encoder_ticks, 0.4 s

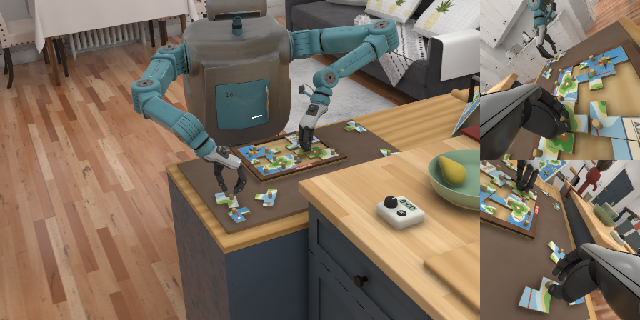R joints 105 26 -89 51 117 -64 -51, 690 -149 60, 0 0 -100, 34 94 0, 18, tips 15 30 125, 23 63 125, 6 63 125. L joints 128 55 -120 130 64 -42 48, 487 146 51, -1 -3 -100, -77 64 -1, 5, tips 15 -37 124, 24 -57 126, 6 -56 125. Torso joints 153. Base. Camera 2191 -370 968, -87 15 -48, 20 98 -6
3239,2340,1030,2629,3378,1324,1462,18,15,30,125,23,63,125,6,63,125,3500,2674,681,3528,2778,1566,2593,5,15,-37,124,24,-57,126,6,-56,125,153,0,0,2048

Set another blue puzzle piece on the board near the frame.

3239,2340,1030,2628,3378,1324,1462,18,15,30,124,23,63,125,6,63,125,3495,2677,681,3530,2771,1567,2594,1,14,-40,123,23,-54,125,6,-55,125,153,0,0,2048
